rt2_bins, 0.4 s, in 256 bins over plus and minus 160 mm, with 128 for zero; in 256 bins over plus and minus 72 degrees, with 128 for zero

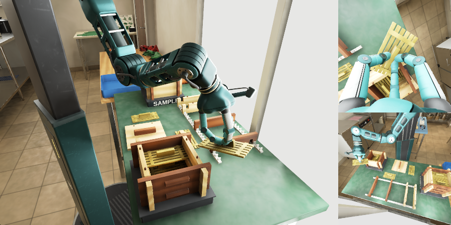R 148 -538 207, -3 -35 -94, -99 -10 7, 6, tips 0 -18 151, 7 4 149, -7 4 149. Base. Camera -263 -769 562, 58 64 -50, 73 -68 -2

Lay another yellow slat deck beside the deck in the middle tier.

0 92 165 128 100 166 177 255 128 128 128 128 128 128 128 128 128 128 128 128
